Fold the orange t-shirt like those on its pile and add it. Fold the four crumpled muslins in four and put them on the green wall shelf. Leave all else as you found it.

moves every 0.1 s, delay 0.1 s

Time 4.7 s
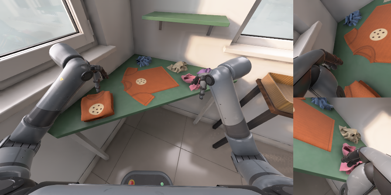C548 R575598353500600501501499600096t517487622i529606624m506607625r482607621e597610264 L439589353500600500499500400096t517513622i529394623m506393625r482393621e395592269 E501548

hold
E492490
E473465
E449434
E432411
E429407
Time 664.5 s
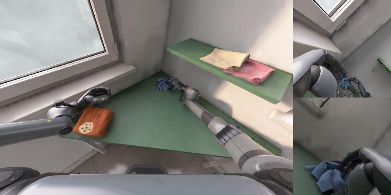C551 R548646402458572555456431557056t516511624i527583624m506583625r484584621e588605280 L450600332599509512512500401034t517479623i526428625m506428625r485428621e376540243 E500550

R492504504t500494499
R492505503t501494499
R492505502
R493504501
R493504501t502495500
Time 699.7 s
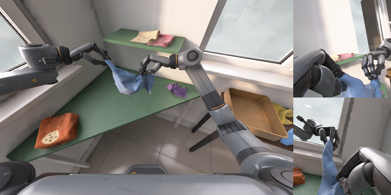C551 R499577348434574484431450553000t514546620i524550623m506556625r487549621e589601283 L459561348568572512453555431000t513459623i524452624m506450625r487452621e378535248 E500550

R501505500497501500500 L504494503505502503500
R501502500 L502497501
hold
hold
L500499500
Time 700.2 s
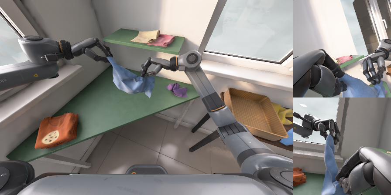C551 R499579348434573481432453556000t514546620i524550623m506556625r487549621e590602282 L461559349565574514449557435000t513459623i524452624m506450626r487452621e378535249 E500550

R500500500
hold
hold
hold
hold
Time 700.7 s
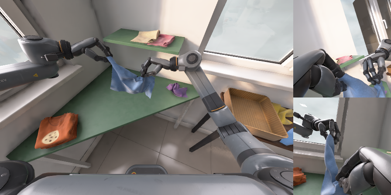C551 R499579348434573482432453556000t514546620i524550623m506556625r487549621e590602282 L461559349565574514449557435000t513459623i524452624m506450626r487452621e378535249 E500550

R501502501498501501500t506516493i499489495m500491496r500501500 L501498501501500501500
R503505502495502502500t504504498i500499498m500498498r499508501 L502496502502501501500
R506509504493502502500t502486502i501510501m500510499r498519502 L503494502503502502500
R508512506492502503500t500477503i502523502m500510499r498520500 L504493503504503502500
R510514507490503504500t500476504i502518502m500512501r499515500 L504491504505503502500
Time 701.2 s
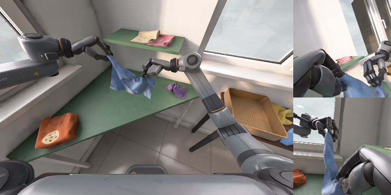C551 R501582349432569478435456561000t515541620i524556623m506560624r486561622e590603280 L462557350564575515447558438000t513459623i524452624m506450626r487452621e379536251 E500550

R510515507489503504500t501485502m500510501r499508499 L505490505505503502500
R510515507489503504500 L505490505505504503500
R510515507489503504500e496508494 L505491505505504503500
R511515507489503505500m500501500 L505491504505503502500
R510514507489503505500 L505491504504503501500
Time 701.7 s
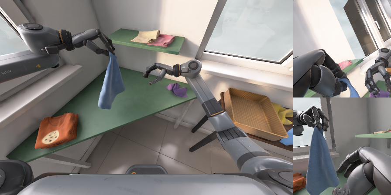C551 R506589353425558469442465573034t516521623i526571625m506572625r485572621e588607277 L464552353562577518440561447000t513458623i524452624m506449626r487452621e379537256 E500550

R510513507489503505500 L506491504504504502500
R510513507489502506500 L506492505504503502500
R509513507490502506500 L506493505504503501500
R509512507490502506500 L506494505504503501500
R509511507490502506500 L506494504504503501500
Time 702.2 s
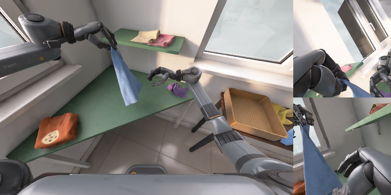C551 R511596356418543462449474582034t516521623i526572625m506572625r485572621e587609275 L467548355561577520436563456000t512458623i524452624m506449626r487452621e381538261 E500550

R509511506491502506500 L505495504504503501500
R508510506491502507500 L506495504504503501500i499515493
R508510506490502507500 L506495504503503501500
R509510506490502507500 L506495504503503501500
R509510506491502507500 L506496505503503501500
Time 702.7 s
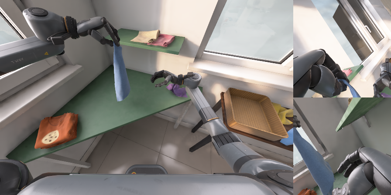C551 R515601360412525458454484587034t516521623i526572625m506572625r485572621e584611274 L470545358561577522432564464000t512459623i523453624m506449626r487452621e383539266 E500550

R508510506491503507500 L507496504503503501500
R508509506490503508500 L507496504503503501500
R508508505490503508500 L506496504503503500500
R507508505491502508500 L506497504503502500500
R506507505492502508500e499501498 L506498503502502500500
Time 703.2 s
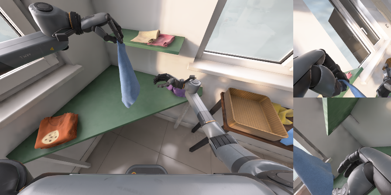C551 R519605363408504460460494592034t516521623i526572625m506572625r485572621e581613273 L473543360561576523430565471000t512458623i523453624m506449626r487452621e385540271 E500550

R505506504493502507500e504499498 L505498503502502500500
R504504503494502505500e505499498 L504499502
R503502501496502503500e503500498 L503499501501501500500
R501501500
L500499500
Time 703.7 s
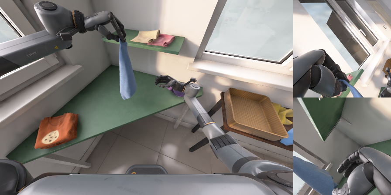C551 R522607365407491464464500593034t516521623i526572625m506572625r485572621e583613272 L476543362561576523429566474000t512458623i523453624m506449626r487452621e386541274 E500550

R500500500
hold
hold
hold
hold
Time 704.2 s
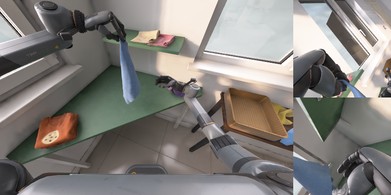C551 R522607365407491464464500593034t516521623i526572625m506572625r485572621e583613272 L476543362561575523429566474000t512458623i523453624m506449626r487452621e386541274 E500550

hold
hold
R499500500
R499499499
hold
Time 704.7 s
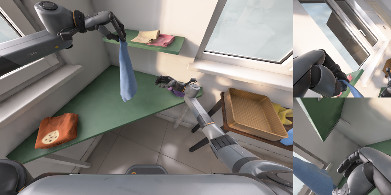C551 R522607365407491464464500593034t516521623i526572625m506572625r485572621e583613272 L476543362561575523429566474000t512458623i523453624m506449626r487452621e386541274 E500550

R500500500
hold
hold
hold
hold
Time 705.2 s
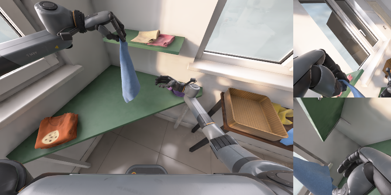C551 R521607365407491464464500593034t516521623i526572625m506572625r485572621e583613272 L476543362561575523429566474000t512458623i523453624m506449626r487452621e386541274 E500550

hold
hold
hold
hold
hold
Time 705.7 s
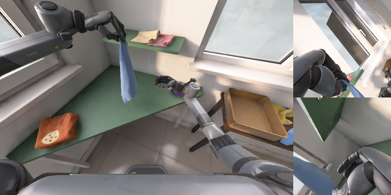C551 R521607365407491464464500593034t516521623i526572625m506572625r485572621e583613272 L476543362561575523429566474000t512458623i523453624m506449626r487452621e386541274 E500550

hold
hold
hold
hold
hold
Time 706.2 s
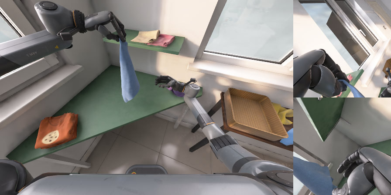C551 R521607365407491464464500593034t516521623i526572625m506572625r485572621e583613272 L476543362561575523429566474000t512458623i523453624m506449626r487452621e386541274 E500550

hold
hold
hold
hold
hold
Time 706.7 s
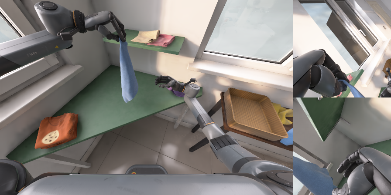C551 R521607365407491464464500593034t516521623i526572625m506572625r485572621e583613272 L476543362561575523429566474000t512458623i523453624m506449626r487452621e386541274 E500550

hold
hold
hold
hold
hold
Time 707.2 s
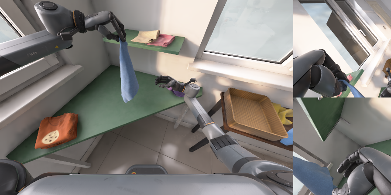C551 R521607365407491464464500593034t516521623i526572625m506572625r485572621e583613272 L476543362561575523429566474000t512458623i523453624m506449626r487452621e386541274 E500550

hold
hold
hold
hold
hold
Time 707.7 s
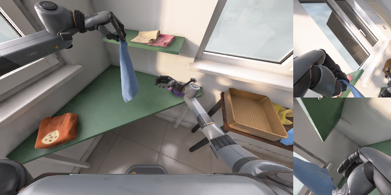C551 R521607365407491464464500593034t516521623i526572625m506572625r485572621e583613272 L476543362561575523429566474000t512458623i523453624m506449626r487452621e386541274 E500550

hold
hold
hold
hold
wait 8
R500500499500499501500 L500500499500502501500
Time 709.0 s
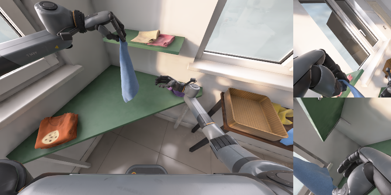C551 R521607365407491464464500593034t516521623i526572625m506572625r485572621e583613272 L476543362561575523429566474000t512458623i523453624m506449626r487452621e386541274 E500550

R499500499 L500500498501504502500
L500500498501505502500
R499500499 L500500497500507503500
R498500499499499500500 L500500496501509504500
R498501498499498501500 L500500496501510504500
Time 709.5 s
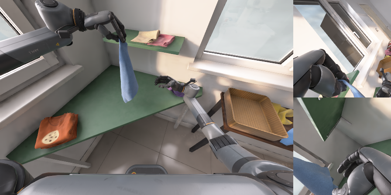C551 R521607365408490463462501593034t516521623i526572625m506572625r485572621e583613272 L476543360560578517424562483000t512458623i523453624m506449626r487452621e388540277 E500550

R498500498 L500500496501510504500
R498501499500499501500 L499499495501510504500
R498500499 L499500495501510504500
R498500498500499501500 L500500495501510505500
R498500498500498501500 L500500495501510505500
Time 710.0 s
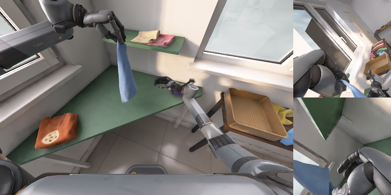C551 R520607364409489461460500592034t516521623i526572625m506572625r485572621e582613272 L475543357556582508417556500000t512458623i523454624m506449626r487452621e392539282 E500550

R498501499 L500499496500510504500e509494509
R498500499500499500500 L500499496500510504500
R498500498499499501500 L500499495501510504500
R498500498499498501500 L500500495501510504500
R497500499 L500500495501509504500
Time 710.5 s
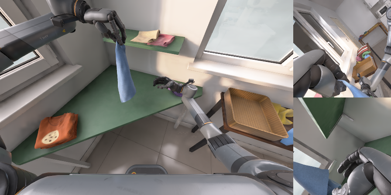C551 R519608363410487458458501591034t516521623i526572625m506572625r485572621e581613273 L475543355551586499415550516000t511458623i523454623m506448626r487452621e397537287 E500550

R497500499500499501500 L500500495501509505500
R498501498500499501500 L500500495501510505500
R498501498500498500500 L501500495501510504500
R498500498500498500500 L502500495501510504500
R498500498500499501500 L500500495501510504500
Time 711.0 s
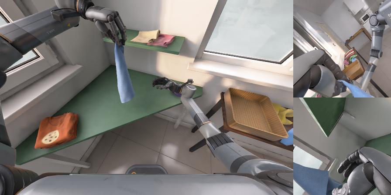C551 R517608362411486456455500589034t516521623i526572625m506572625r485572621e580612274 L475543352543590492416543532000t511459623i523454623m506448626r487452621e402535292 E500550

R498500498500499501500 L500499495501510504500
R498500499500499501500 L499499495501509505500
R498500499500499501500 L500500495500509505500
R498501498499498501500 L501500495500510504500
R498501498 L501501495501510504500
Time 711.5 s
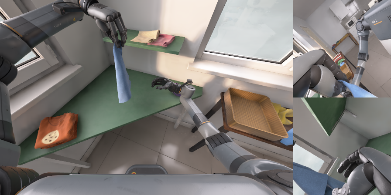C551 R516608361413484454453500588034t516521623i526572625m506572625r485572621e579613274 L474543349534593486420536548000t511459623i523455623m506448627r487452621e408534296 E500550

R498501499 L500500496501510504500
R498500499500499501500 L500500495501510505500
R498500498500498501500 L500500494501510505500m500514493
R498500498 L500499494501510504500
R498500499500499500500 L501500495500509504500
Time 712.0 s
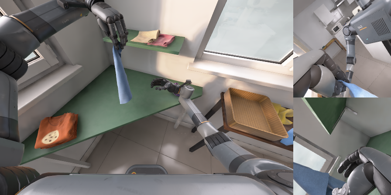C551 R515608360414483452451500587034t516521623i526572625m506572625r485572621e578613275 L474544346523596483428529563000t511459623i523455623m506448627r487452621e414532299 E500550

R498500499 L501500496500508504500
R498500499500499501500 L500500497501506503500
L499500498501504502500
hold
hold
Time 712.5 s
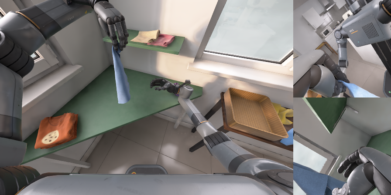C551 R514608360415482451450500587034t516521623i526572625m506572625r485572621e578612275 L474544345517597482433525570000t510459623i523455623m506448627r487452621e417530301 E500550

hold
hold
hold
hold
hold
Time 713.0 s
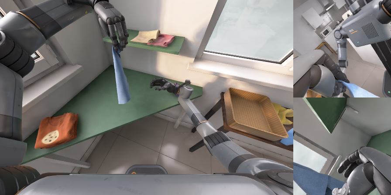C551 R514608360415482451450500587034t516521623i526572625m506572625r485572621e578612275 L474544345517597482433525570000t510459623i523455623m506448627r487452621e417530301 E500550

hold
hold
hold
hold
hold
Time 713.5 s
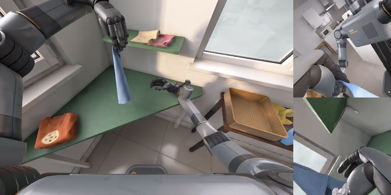C551 R514608360415482451450500587034t516521623i526572625m506572625r485572621e578612275 L474544345517597482433525570000t510459623i523455623m506448627r487452621e417530301 E500550

hold
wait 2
L500500499499500499500
L500500499497500497500
L500499500496500496500
L500499500495500495500t510471487
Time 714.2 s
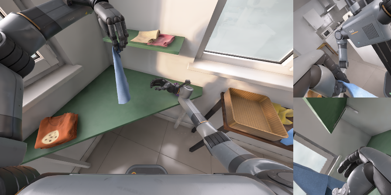C551 R514608360415482451450500587034t516521623i526572625m506572625r485572621e578612275 L474544345520596479434529569000t510460623i523455623m506448627r487452621e417532301 E500550

L500500499494500494500
L500500499493500494500
L499500500492500493500
L500500500492499493500
L500501500493499493500e497507499
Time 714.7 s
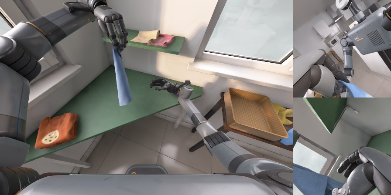C551 R514608360415482451450500587034t516521623i526572625m506572625r485572621e578612275 L474543344531589468438545565000t510460623i523455623m506448627r487452621e417537302 E500550

L500500499493500493500
L499500499492500493500
L500500499492500493500
L500500499493500493500
L500501499493500493500
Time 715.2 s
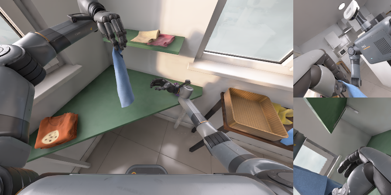C551 R514608360415482451450500587034t516521623i526572625m506572625r485572621e578612275 L474543344542579456445561557000t511460623i523455623m506448627r487452621e416541303 E500550

L500500499492500493500
L500501499492499493500
L500501500493499493500i499513494
L500501500493500493500
L500500499493500493500
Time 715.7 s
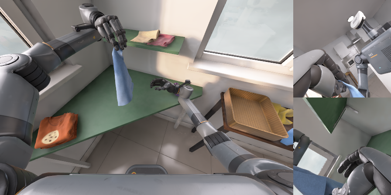C551 R514608360415482451450500587034t516521623i526572625m506572625r485572621e578612275 L474543343553566447454575547000t510460623i523456623m506449627r487452621e415547303 E500550

L500500499494500494500
L500500499496500496500
L501500499497500498500
hold
hold
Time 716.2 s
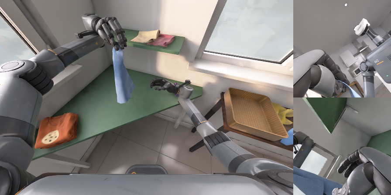C551 R514608360415482451450500587034t516521623i526572625m506572625r485572621e578612275 L475543343558557442460582541000t510460623i523456622m506449627r487452621e415550303 E500550

hold
hold
hold
hold
hold
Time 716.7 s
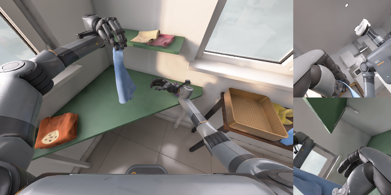C551 R514608360415482451450500587034t516521623i526572625m506572625r485572621e578612275 L475543343558557441460582541000t510460623i523456622m506449627r487452621e415550303 E500550

hold
hold
hold
hold
hold
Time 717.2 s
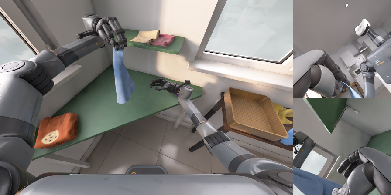C551 R514608360415482451450500587034t516521623i526572625m506572625r485572621e578612275 L475543343558557441460582541000t510460623i523456622m506449627r487452621e415550303 E500550

hold
hold
hold
hold
hold
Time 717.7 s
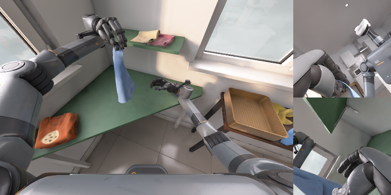C551 R514608360415482451450500587034t516521623i526572625m506572625r485572621e578612275 L475543343558557442460582541000t510460623i523456622m506449627r487452621e415550303 E500550

hold
hold
hold
hold
hold
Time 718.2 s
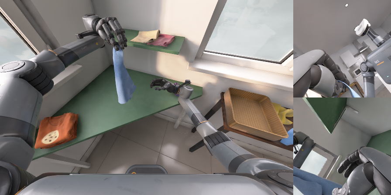C551 R514608360415482451450500587034t516521623i526572625m506572625r485572621e578612275 L475543343558557442460582541000t510460623i523456622m506449627r487452621e415550303 E500550

hold
hold
hold
hold
hold
